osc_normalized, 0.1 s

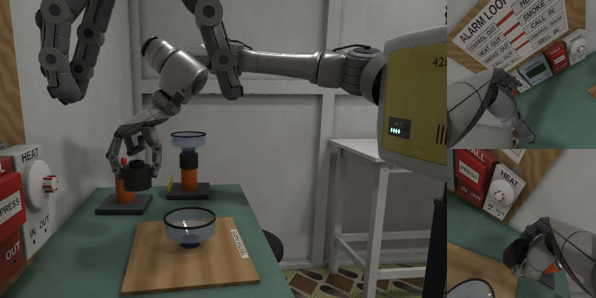R 676 -164 164, 0 0 -100, 98 -21 0, 52, tips 13 16 134, 26 84 136, 6 83 135, -12 47 60. L 636 261 348, 0 0 -100, -100 0 0, 104, tips 9 10 133, 25 -112 135, 7 -113 135, -11 -113 131. Base. Camera 639 525 347, -21 -96 -19, -98 22 1

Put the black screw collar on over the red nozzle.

[0.030, -0.136, 0.038, -0.003, 0.001, 0.038, 0.28, 0.000, 0.000, 0.000, 0.000, 0.000, 0.000, 0.000, 0.000, 0.000, 0.000, 0.000, 0.000, 0.000, 0.000, 0.000, 0.000, 0.000, 0.000, -1.00, 0.000, 0.000, 0.000, 0.000, 0.000, 0.000, 0.000, 0.000, 0.000, 0.000, 0.000, 0.000, 0.000, 0.000, 0.000]
